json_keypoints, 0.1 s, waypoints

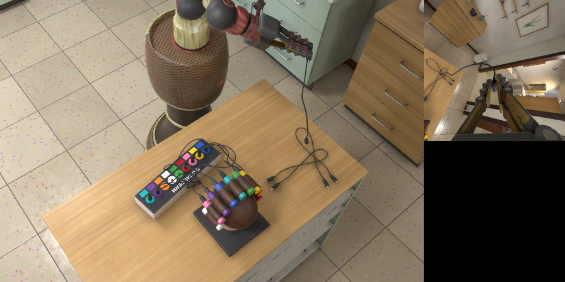R 649 -274 1511, 70 53 -48, 53 7 85, 12. Base. Camera 959 -1203 2437, -31 46 -83, 81 58 2
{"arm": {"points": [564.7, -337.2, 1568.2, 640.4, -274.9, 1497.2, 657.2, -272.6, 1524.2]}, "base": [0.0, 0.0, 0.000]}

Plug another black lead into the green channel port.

{"arm": {"points": [565.0, -335.6, 1567.5, 643.8, -272.9, 1501.5, 654.3, -271.4, 1518.5]}, "base": [0.3, 0.5, 0.000]}
